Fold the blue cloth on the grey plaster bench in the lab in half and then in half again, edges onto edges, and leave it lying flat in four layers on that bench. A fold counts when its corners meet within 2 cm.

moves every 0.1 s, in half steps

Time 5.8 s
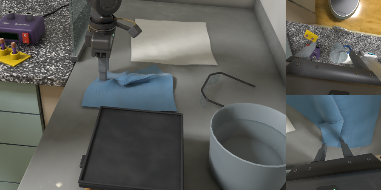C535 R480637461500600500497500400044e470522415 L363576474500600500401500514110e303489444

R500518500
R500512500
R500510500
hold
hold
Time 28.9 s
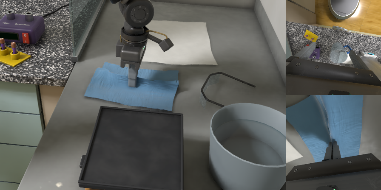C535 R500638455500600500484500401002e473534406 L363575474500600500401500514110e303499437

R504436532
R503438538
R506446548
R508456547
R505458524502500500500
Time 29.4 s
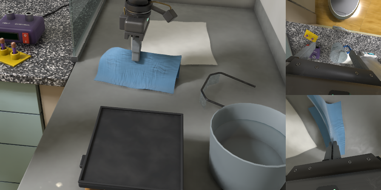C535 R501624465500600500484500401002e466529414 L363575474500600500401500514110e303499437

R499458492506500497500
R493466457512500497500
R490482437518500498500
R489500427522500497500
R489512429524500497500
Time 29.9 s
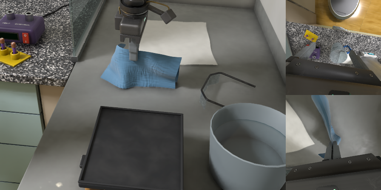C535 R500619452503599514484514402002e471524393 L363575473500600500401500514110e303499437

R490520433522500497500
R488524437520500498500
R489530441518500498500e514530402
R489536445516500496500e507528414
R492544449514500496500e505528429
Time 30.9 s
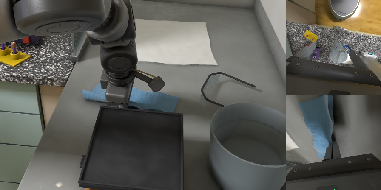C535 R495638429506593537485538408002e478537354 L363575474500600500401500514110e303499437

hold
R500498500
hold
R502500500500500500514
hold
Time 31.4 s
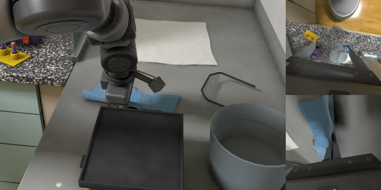C535 R496638429506593537485537408002e478537354 L363575474500600500401500514110e303499437

hold
R498498500
hold
hold
R500498498500500500508
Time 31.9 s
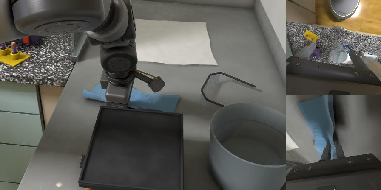C535 R496638429506593537485537408023e478537354 L363575474500600500401500514110e303499437

R500494498
R499484494500500500506
R496468486
R496452480500500500515
R495438474
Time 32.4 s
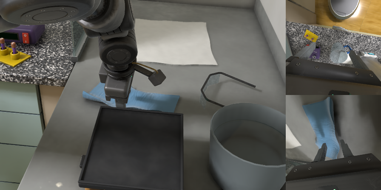C535 R495631426506593537485537408045e475532351 L363575474500600500401500514110e303499437

R496444482498512502508
R496466499495530507500
R496486515491546511510
R499492522490556513500
R499490522490564513510
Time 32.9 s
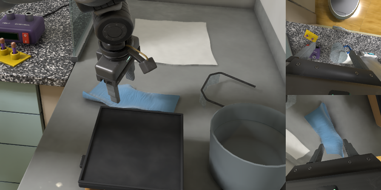C535 R495624427510595529453530417069e473527353 L363575474500600500401500514110e303499437

R497488523490566513500e505490556
R497488523490570515511e504488562
R497488523488572516500
R497488525488572516510
R499488524490570515500
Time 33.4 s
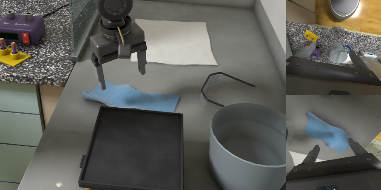C535 R494621433510599512410514459093e474524368 L363575474500600500401500514110e303499437

R499488522490568515509
R497488521490564513500
R497488521490560513508
R498490518491554511500
R498492514495542509500
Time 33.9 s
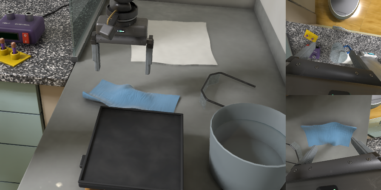C535 R493618438501600500401501511110e473524382 L363575474500600500401500514110e303499437

R499496506
R500498500500506502500
hold
hold
R501526494500508500500
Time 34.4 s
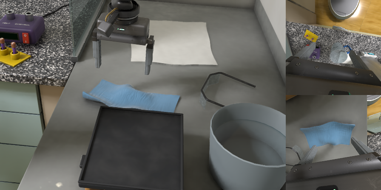C535 R493618439500600500401500517110e473524383 L363575474500600500401500514110e303499437

R504552487500520500500
R506568481500526500500
R505562479500524500500
R496548470500514500500
R487532463e510516468
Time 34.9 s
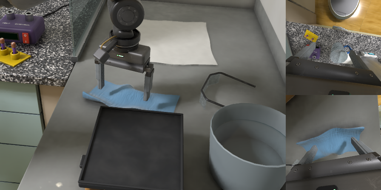C535 R494633433500600500406500533110e479534380 L364576474500600500401500514110e303499437

R483518462e506508465
R485514464
R488520469
R493524477
R496528484
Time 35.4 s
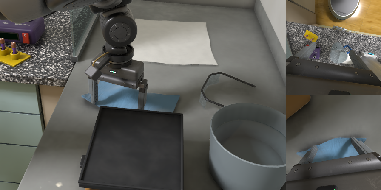C535 R491638425500600500406500533110e480537372 L363575474500600500401500514110e303499437

R497528490
R498518496
R498506498
hold
hold
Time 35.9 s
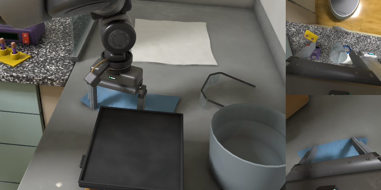C535 R491640424500600500406500533110e481539372 L363575474500600500401500514110e303499437

hold
hold
R486506500498496500500
R469506498498488500500
R453506498498482500500
R447506498498480500500
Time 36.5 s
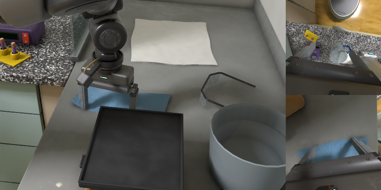C535 R484640424500600500403500525110e481538371 L363575474500600500401500514110e303499437

R443506499500478500500
R445506497500478500500
R449506498498480500500
R459506497498484500500
R476506499
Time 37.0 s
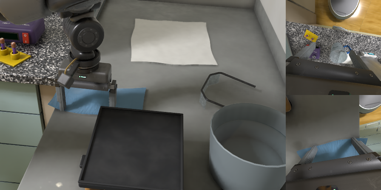C535 R473640424500600501400500509110e481538373 L363575474500600500401500514110e303499437

R490506497498496500500
hold
hold
hold
R500484498
R498466500498500498493
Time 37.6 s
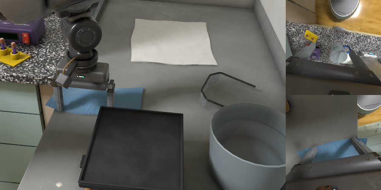C535 R472639424500600500400500509110e480537373 L363575474500600500401500514110e303499437

R483462512494502487494e477452539
R465472525489502475487e465442593
R452480534484502468500e447434640
R447482541483502464485e426438662
R445484543483502462500e416458668
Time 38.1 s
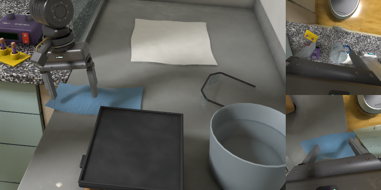C535 R464632430521597490403522509089e469522397 L363575474500600500401500514110e303499437

R446484539485504464495e415484656
R450484534486504466500e420504637
R457486530488502471500e431516609
R474492519492502483500e458516566
R491498507e485508524
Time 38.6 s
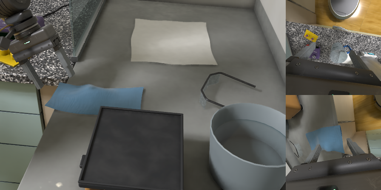C535 R452629439546586479413548507084e451522429 L363575474500600500401500514110e303499437

Re498502502
hold
hold
R504512503499500494500e502520516
R513524506499500490500e503538528
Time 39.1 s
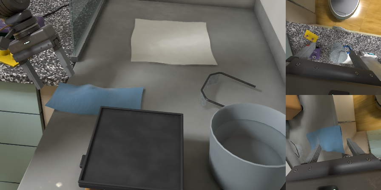C535 R453630439547586478413549508084e451524430 L363575474500600500401500514110e303499437

R521536503499502488500e504550534
R525542503500502488500e506550532
R526544497e509550523
R526540495500500496500
R523534491
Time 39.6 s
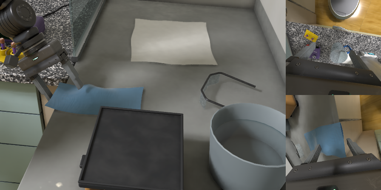C535 R459640439553581477418556508084e453535436 L363575474500600500401500514110e303499437

R519526490
R511508493
R504486498500500500493
R500472500
R498470500500500500477
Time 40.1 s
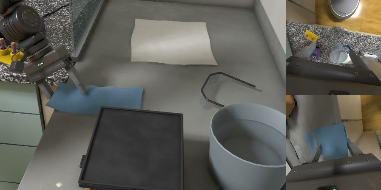C535 R461641438553582477417556508078e455536435 L363575474500600500401500514110e303499437

R498476498
R502482500501500496475
R500490498
R502488500499500494473 L504500498
R500488498
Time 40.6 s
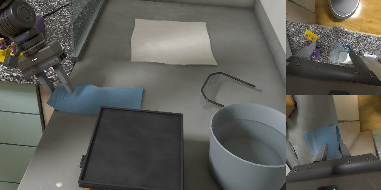C535 R456640438550583477415553507031e454534435 L363575474500600500401500514110e303499437

R504486498501502492476
R502488498e489500509
R506488497501502490488e491502511
R492500501e490510515
R489502505e492510513
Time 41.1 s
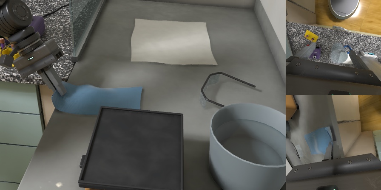C535 R455638437552582477417555508003e452534436 L364575473500600500401500515110e303499437

R491500505 L496500502
R494500503 L496500500
R498500500
hold
L502498500
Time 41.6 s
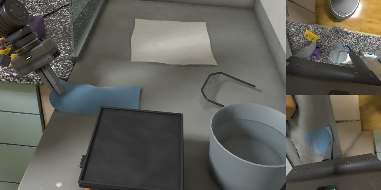C535 R454638439553582477417556508003e451535438 L363576474500600500401500514110e302499437

hold
hold
hold
R508482497501500508500e518474468
R518466496502500518500e536452431
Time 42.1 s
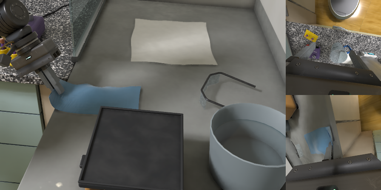C535 R454637438552582477417555508003e452534436 L363575474500600500401500514110e303499437

R526456495503500526500e556452402 L500500498
R530460494503500528500e562470396
R532466496504500530500e554478399
R532474498502500530500e541482408
R530478498502500530500e536492417
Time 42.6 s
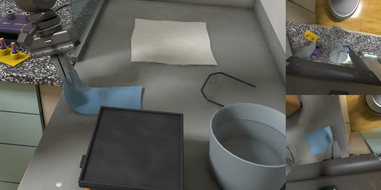C535 R462628437529593480406532509003e465525411 L363575474500600500401500514110e303499437

R526482497503500528500e530500430
R516490498502500518500e517500460
hold
hold
hold
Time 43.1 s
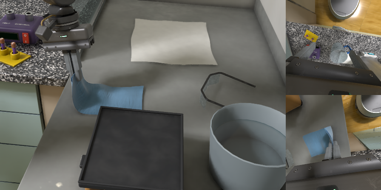C535 R466626437517597481402519509003e469525402 L363575474500600500401500514110e303499437

hold
hold
hold
R500498498
hold
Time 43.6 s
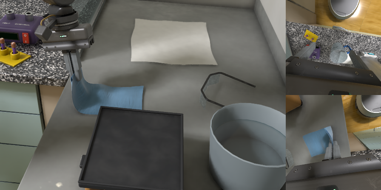C535 R466626437517597481402519509003e469525402 L363576474500600500401500514110e303499437

hold
hold
hold
R518502502501496510500
R539504503500490520500
R555508505501488524500
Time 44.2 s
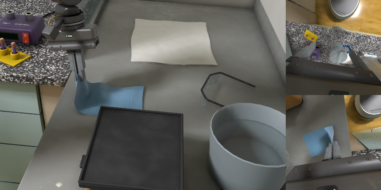C535 R469626437511598481401512506003e472527398 L363575474500600500401500514110e302499437

R559510505501490524500
R563512502503494524500
R563510500502498520500
R542506501501500512500
R516502500
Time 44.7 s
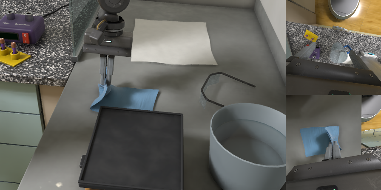C535 R484628438494598483400494502003e476533394 L363576474500600500401500514110e302499437

hold
hold
hold
hold
hold
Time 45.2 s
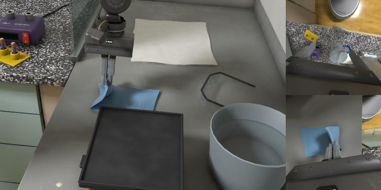C535 R484628438494598483400494502003e476533394 L363575474500600500401500514110e303499437

R498500502
hold
hold
hold
hold
R500496500500510500500
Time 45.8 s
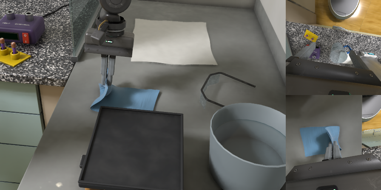C535 R484629438494598483400494502003e476533395 L363576474500600500401500514110e303499437

R500494502500520498500
R500490502500524498500
R502488502500520500500e494492503
R504484503500516500500e491484505
R509484505500510500500e489482507
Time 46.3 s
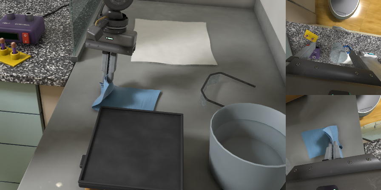C535 R484626439492598484402495519003e475532395 L363576474500600500401500514110e303499437

R517484504500504504500
R526486501501500506500
R532492498501500506500
R530498496501500506500
R518502498
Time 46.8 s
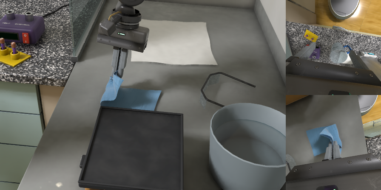C535 R491624439487598484403491520003e474531396 L363576474500600500401500514110e303499437

hold
hold
R500498500
hold
hold
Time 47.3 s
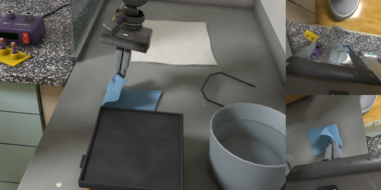C535 R492624439487598485403490520003e474531397 L363575474500600500401500514110e303499437

R506502499501504508500
R516504498504506514500
R524508497504508518500
R526510497504506520500
R524510497507504521500
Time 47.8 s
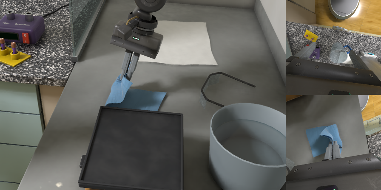C535 R496625438475596488405478524003e475535399 L363575474500600500401500514110e303499437

R522512495507502523500
R521516493507500525500
R521518493505500526500
R522520495507500523500
R522522495507500521500
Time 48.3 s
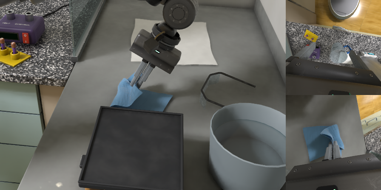C535 R502629437455589493412458523003e476544408 L363575474500600500401500514110e303499437

R520522496506500519500
R516520496504500516500
R510512497
R504504498500500504500
hold
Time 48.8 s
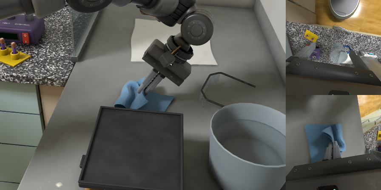C535 R505633436445584496418447521003e477553412 L363576474500600500401500514110e303499437

hold
hold
hold
R498496500500508500500e504488483
R498492500500514498500e507480473
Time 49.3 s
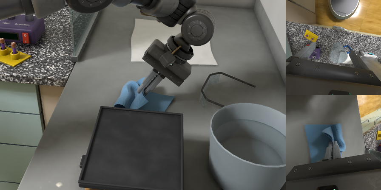C535 R505633436445583496418447523003e477553411 L363576474500600500401500514110e303499437

R500490498500518496500e508482469
R500490498500516496500e507484473
R500490498498514496500e505484475
R502490500497512494500e501480480
R504490498495508491500e500484486
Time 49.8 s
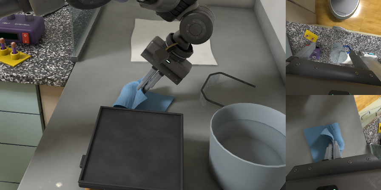C535 R505631436448586502420451534003e479548405 L363576474500600500401500514110e303499437

R506488497495504489500e499484492
R512490497495502489500e496488500
R518494496497500488500e497494504
R520504496497500492500e499504506
R516510496e501514510
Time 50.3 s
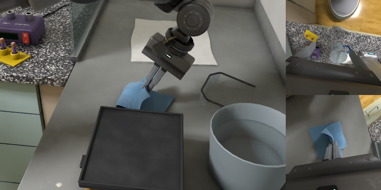C535 R509629435457590501416460537003e478546404 L363576474500600500401500514110e303499437

R510510497e501512508
hold
hold
hold
R498498498
